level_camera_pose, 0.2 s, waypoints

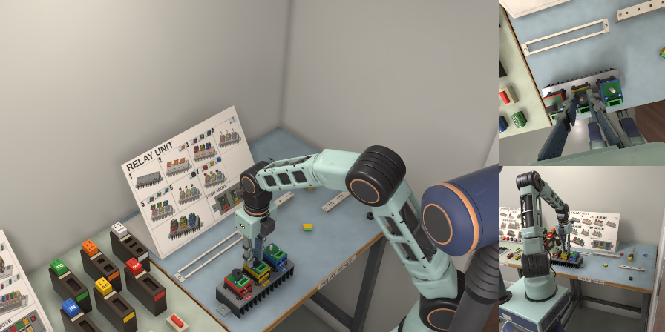R 57 1267 1097, 0 100 0, 71 0 70, 23. Base. Camera 1382, 2 65 76, 100 -4 0
R514817524500600500571500570023 B500500500

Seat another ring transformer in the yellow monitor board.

R514817524500600500571500571036
